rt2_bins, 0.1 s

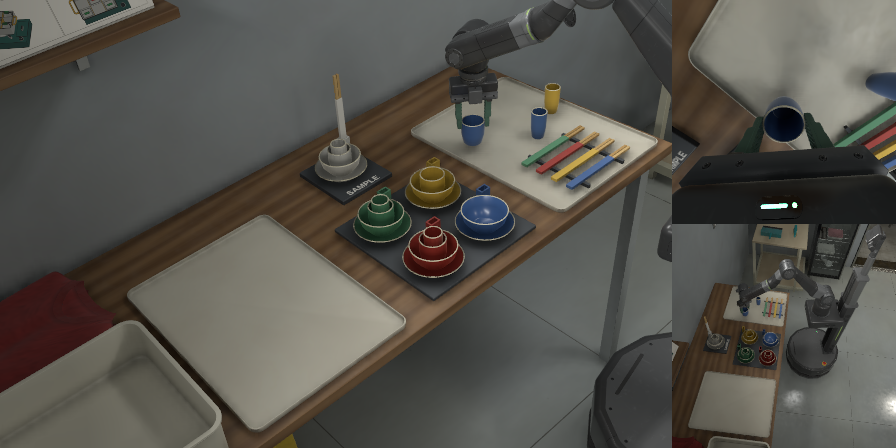R 693 1 86, 0 0 -100, -77 -64 0, 56. Base. Camera -182 1431 1155, 54 -56 -63, -77 -63 -11

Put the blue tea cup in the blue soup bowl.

0 118 141 133 128 128 128 148 128 128 128
